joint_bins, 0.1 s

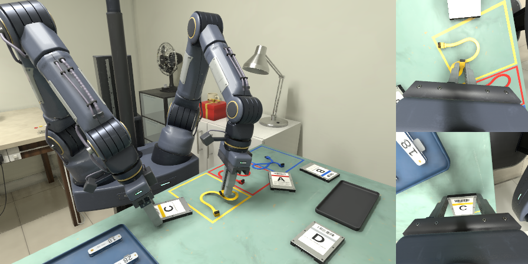R joints -27 27 -14 118 10 34 -77, 391 -59 866, 4 34 -94, -99 12 0, 69. L joints -33 30 -32 105 7 53 74, 432 141 887, -5 -17 -98, -96 29 0, 13. Torso joints 447. Camera 882 -207 1262, -81 47 -35, 50 86 -1

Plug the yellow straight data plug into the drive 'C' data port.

128 128 128 128 128 128 128 138 121 132 128 129 131 125 142 0 128
